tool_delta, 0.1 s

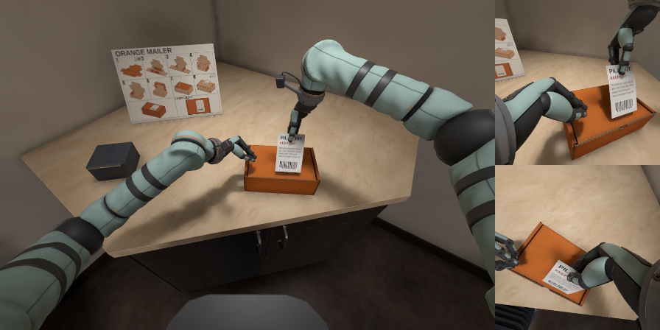R 125 358 424, -23 81 -54, 19 58 79, 0, tips 14 33 104, 20 41 105, 4 43 105. L 14 403 392, 74 67 -6, -7 0 -100, 0, tips 11 -34 104, 18 -40 105, 4 -43 105. Base. Head 0 45. Camera 535, 0 74 67, 100 0 0

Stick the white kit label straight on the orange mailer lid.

R501512510505498500500t502515494i497491495m500496498 L500500499500500500501t501495498i500499500m500501500 B500500500
